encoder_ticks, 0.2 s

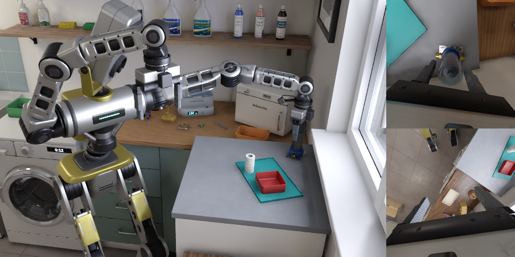R joints 150 -7 -126 51 -21 104 -134, 403 26 398, 0 0 -100, 0 100 0, 110. L joints -53 114 22 38 125 -82 -21, 375 686 98, 0 0 -100, -31 95 0, 69. Torso joints 348. Base. Camera 1247 -472 851, -72 52 -46, 59 81 0
3752,1963,612,2623,1814,3232,526,110,1446,3344,2301,2479,3471,1112,1807,69,348,0,0,2048

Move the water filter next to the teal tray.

3752,1963,612,2623,1814,3232,526,110,1446,3344,2300,2479,3471,1112,1808,34,348,0,0,2048
